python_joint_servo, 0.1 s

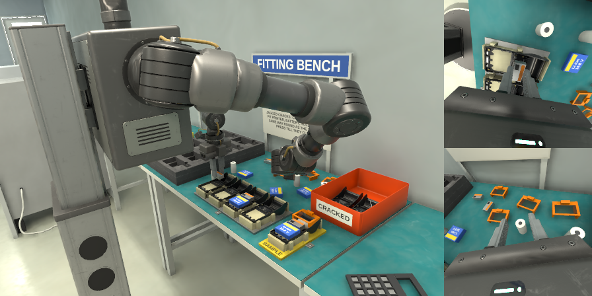R joints 76 14 -134 93 21 -44 -84, 593 6 70, 70 51 -50, 59 -81 0, 43. L joints 84 20 -117 126 -70 -21 109, 352 159 76, 0 0 -100, 100 9 0, 21. Torso joints 691. Base. Camera -121 -793 553, 44 83 -34, 87 -49 -8
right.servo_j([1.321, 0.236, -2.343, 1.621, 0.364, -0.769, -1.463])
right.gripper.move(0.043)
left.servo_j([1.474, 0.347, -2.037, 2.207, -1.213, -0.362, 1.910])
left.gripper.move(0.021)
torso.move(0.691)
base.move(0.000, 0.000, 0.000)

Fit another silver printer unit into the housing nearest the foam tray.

right.servo_j([1.319, 0.237, -2.344, 1.620, 0.367, -0.768, -1.464])
left.servo_j([1.442, 0.340, -2.041, 2.185, -1.212, -0.389, 1.911])
left.gripper.move(0.012)
torso.move(0.692)
